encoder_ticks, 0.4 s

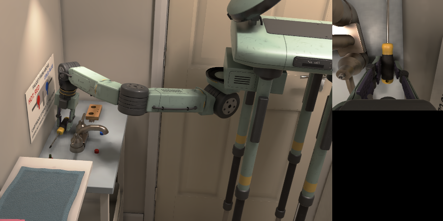R joints -39 102 97 83 83 79 48, 845 -29 38, 14 -1 -99, 99 -4 14, 31. Torso joints 621. Camera 331 1394 954, 6 -87 -49, -99 -10 6
1607,3204,3149,2996,2995,2941,2595,31,621

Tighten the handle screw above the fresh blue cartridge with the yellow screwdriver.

1592,3273,3067,3015,2916,3020,2661,18,621
